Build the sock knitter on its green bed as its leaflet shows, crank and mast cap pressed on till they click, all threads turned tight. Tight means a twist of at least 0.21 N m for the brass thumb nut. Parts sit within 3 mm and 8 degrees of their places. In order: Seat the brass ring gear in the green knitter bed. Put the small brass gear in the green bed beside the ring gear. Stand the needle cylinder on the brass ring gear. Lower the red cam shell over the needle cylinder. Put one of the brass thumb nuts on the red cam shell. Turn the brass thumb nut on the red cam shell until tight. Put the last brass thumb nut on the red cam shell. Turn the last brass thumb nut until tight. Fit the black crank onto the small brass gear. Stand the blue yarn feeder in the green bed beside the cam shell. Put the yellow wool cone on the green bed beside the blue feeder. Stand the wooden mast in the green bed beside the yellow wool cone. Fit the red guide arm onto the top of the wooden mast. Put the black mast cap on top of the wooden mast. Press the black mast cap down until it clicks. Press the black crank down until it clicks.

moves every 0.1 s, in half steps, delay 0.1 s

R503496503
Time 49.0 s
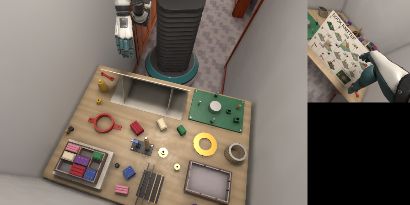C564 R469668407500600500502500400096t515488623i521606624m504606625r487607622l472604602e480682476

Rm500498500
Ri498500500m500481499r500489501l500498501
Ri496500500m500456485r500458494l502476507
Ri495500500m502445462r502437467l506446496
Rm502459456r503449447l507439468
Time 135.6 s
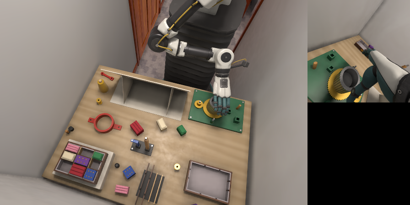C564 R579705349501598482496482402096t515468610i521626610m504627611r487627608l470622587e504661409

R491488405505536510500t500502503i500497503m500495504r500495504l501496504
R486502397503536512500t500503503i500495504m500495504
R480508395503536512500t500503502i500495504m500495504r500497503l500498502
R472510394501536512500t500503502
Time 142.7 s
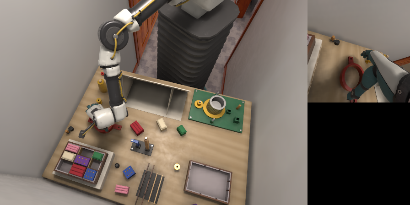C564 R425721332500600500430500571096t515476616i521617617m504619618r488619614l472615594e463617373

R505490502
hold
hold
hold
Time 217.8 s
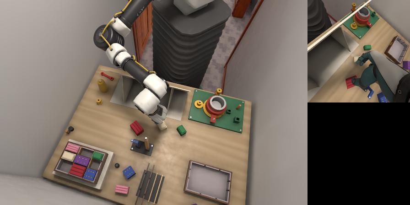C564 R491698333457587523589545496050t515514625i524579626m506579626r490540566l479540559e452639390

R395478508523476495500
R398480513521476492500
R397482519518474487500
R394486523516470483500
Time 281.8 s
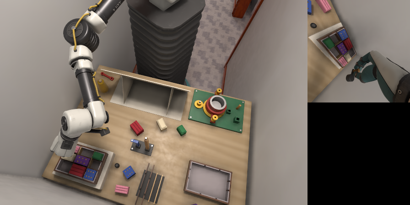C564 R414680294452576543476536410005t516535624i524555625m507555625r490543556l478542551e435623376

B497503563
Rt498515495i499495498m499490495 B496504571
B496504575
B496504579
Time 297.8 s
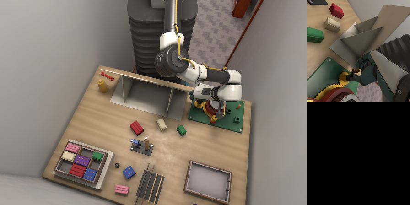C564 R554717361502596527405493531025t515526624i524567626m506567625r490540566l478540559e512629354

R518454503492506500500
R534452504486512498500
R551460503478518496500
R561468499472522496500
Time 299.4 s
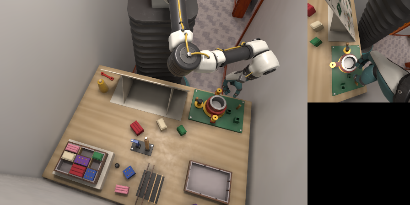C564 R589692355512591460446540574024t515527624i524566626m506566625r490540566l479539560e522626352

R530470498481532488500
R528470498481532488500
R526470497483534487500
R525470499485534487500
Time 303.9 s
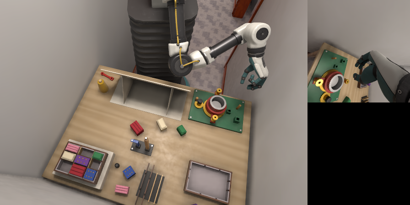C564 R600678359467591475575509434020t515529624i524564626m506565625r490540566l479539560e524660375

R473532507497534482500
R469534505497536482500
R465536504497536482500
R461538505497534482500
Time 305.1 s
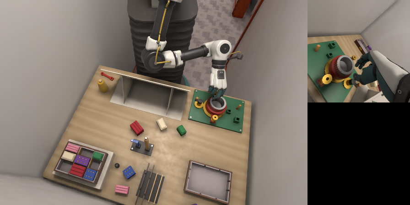C564 R568706361487598482505482402020t515529624i524564626m506565625r490540566l479539560e490665389

R457522506496512499500
R480510504498506499500
hold
hold
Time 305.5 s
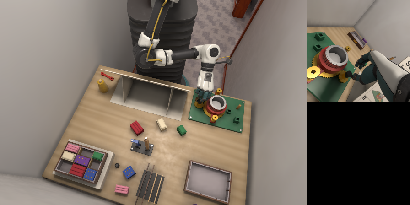C564 R559711361488597480497480402020t515529624i524564626m506565625r490540566l479539560e486664391

hold
hold
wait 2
R503498503
hold
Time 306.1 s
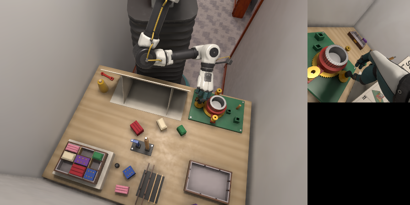C564 R560711361488597481497480402020t515529624i524564626m506565625r490540566l479539560e486664391

hold
hold
R501510502
R501522502
R501528502
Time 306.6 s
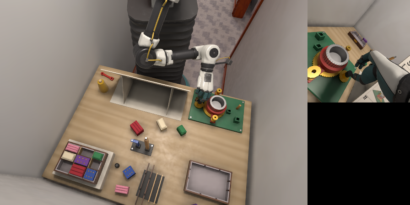C564 R559712361487597481497480402020t515529624i524564626m506565625r490540566l479539560e486665392

R503528503
R503524503500498500500
R502514501500496500500
R502504501
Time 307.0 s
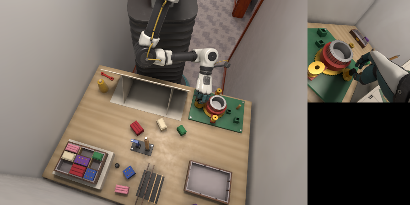C564 R560718361488597481498480402020t515529624i524564626m506565625r490540566l479539560e486667396

hold
R501498502
Rt500505500i500495500m500496500
hold
Rt500505500i500494500m500496500
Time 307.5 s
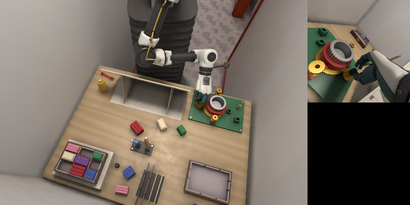C564 R560718361488597481499480402016t515531625i524562626m506563625r490540566l479539560e486667396

R501498502t500505500i500494500m500496500
Rt500505500i500494500m500496500
Rt500505500i500494500m500496500
Rt500505500i500495500m500495501
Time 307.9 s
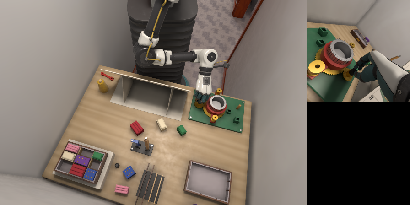C564 R560718361488597481499480402005t515536625i524556626m506558625r490540566l479539560e486667396

Rt500505500m500496500
Rm500495500
Rt500506498i499496498m500497498
Rt502518493i497490496m499492496r500500498l500501498
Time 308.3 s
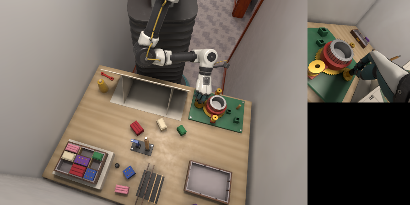C564 R560718361488597481499480402000t515542625i524551626m506552625r490540566l479539560e486667396

Rt502522490i497489495m499491495r500500497l501500497
Rt502513495i498493497m500495497l501500497
R504500501t501503499i499497499m501500500r500500497l501500497
R506506500t500501499i500499499m500501500r500500497
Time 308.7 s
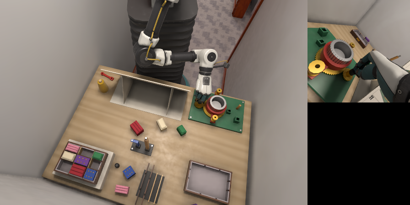C564 R560718361488597481499480402000t515545624i524550625m506551624r491540563l479539557e486667396

R506512500i500498499l500500498
R504514501t501508496i499495498m499497498r499501498l500501499
R502520501t504523489i496488495m499489494
R501524498t507534480i494482491m498483490l500501499
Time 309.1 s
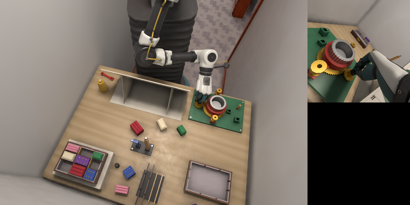C564 R560720361488597480499480402000t514546622i524550625m505553624r490541560l479540554e487668397

R501528498t507534479i494481490m499482489r500501498l500501498
R498530501
R497532503503500503500t506531480i495484491m497483490r500501498l500501498
Rm498482490r500501498l500501498
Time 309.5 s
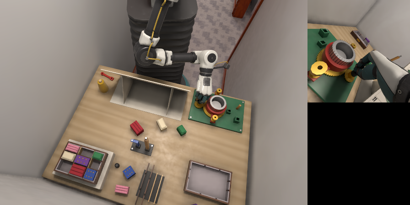C564 R561720360489597478499478402000t514550621i523547624m506552624r490541558l479541553e487668397

hold
Rr500501499
Rr500501499
R494526505i495484492
R494518505t506528483i496486493m498485491r499501498l500500499
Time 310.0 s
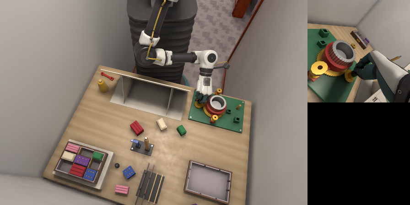C564 R561720360489597478499478403000t514550621i523547624m506551624r490543556l478542551e487668397

R495508503t505521488i498490496m498489494r499501498l500501498
R497498503t504513493i499494498m498493497r500501498
R499480504t502504497i499498500m500497499r500501498l500501498
R499460504t501489504i500504502m502507504r500501498
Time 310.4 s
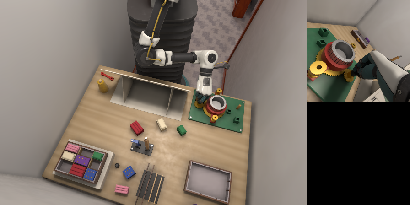C564 R561720361488597480499480402000t515556618i525545624m503545621r490543554l478543549e487668396

R502436499498498499500t500488504i500503500m501507503r500500499l500500499
R505420491496496501500t499485504i502506501m500509503r500499503l501497502
R518418474492494500500t499476505i502512501m500517504r500498510l501498507
R540430451489490497500t498474505i502517502m500519505r500497512l501497511
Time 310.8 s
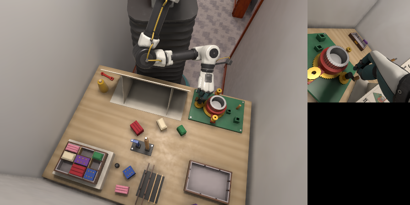C564 R561709360488597479500479402000t516553618i526549625m505547622r490543554l478543548e486662388

R563446437488490492500t498474505i503517502m500518504
R575458437489492488500t499486501i501512500m501510501
R581460439491496487500t500491500i500509499m501508499
R580460441493498488500i498506499r500500501
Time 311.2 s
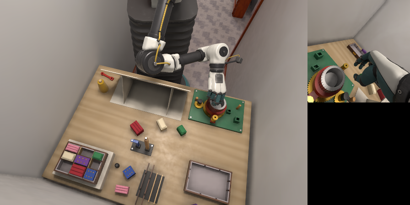C564 R571697347495596471505471404025t514526623i528567627m505567627r490540565l478539559e494649369

R578454442493500488500i497503499
R575446439493502488500t501499501
R568442441495502488500t501500501
R558440444495504490500m500499500
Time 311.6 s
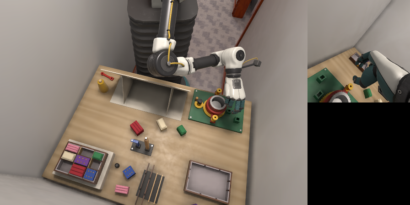C564 R588688334503594467503467406036t514521623i525572626m506572626r490540566l478539559e506641360

R545444455496504493500t500501500i499499500
R531456467497504497500m501499500
R516472482496502499500
R506486495
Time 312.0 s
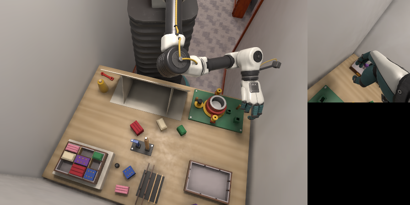C564 R597677324507593465498465406035t515521624i524572626m506571626r490540566l478539559e514632355

hold
hold
hold
B500501497
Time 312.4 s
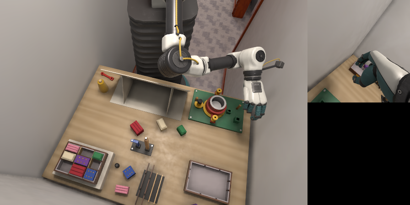C564 R598676323507593464498464407034t515522624i524571626m507571626r490540566l478539559e515632355

B500503488
R501498502 B500506474
B499509460
B499513449
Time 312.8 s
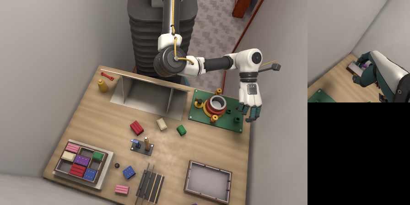C564 R591676320505593463493464407034t515522624i524571626m507571626r490540566l478539559e511632356

B499515439
B499517430
B499518425
B500520421
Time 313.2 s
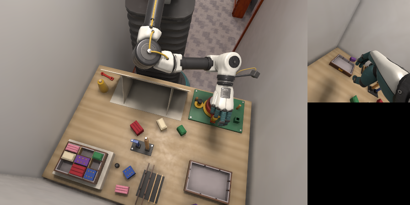C564 R560676316499593463477464410034t515522624i524571626m507571626r490540566l478539559e490632365

B500519421
B499518424
B499517429
B499516436
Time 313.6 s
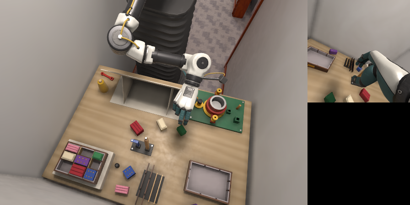C564 R524676318491593464457464417034t515522624i524571626m507571626r490540566l478539559e466632381

R502498502500500500500 B500513446
B500510459
B500507470
B499504484
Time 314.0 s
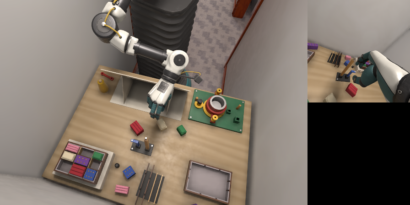C564 R500676324486593466445464424034t515522624i524571626m507571626r490540566l478539559e451631396

hold
hold
R500498500 B500500500
R492498490503504503500
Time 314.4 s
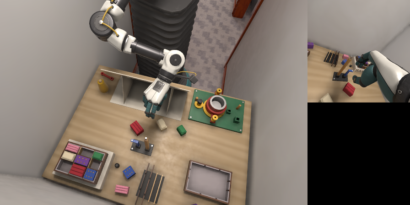C564 R497676325485593466444464425034t515522624i524571626m507571626r490540566l478539559e448631399

R480500477506508506500
R461502461513512508500
R445506445520514510500
R433506434527512510500
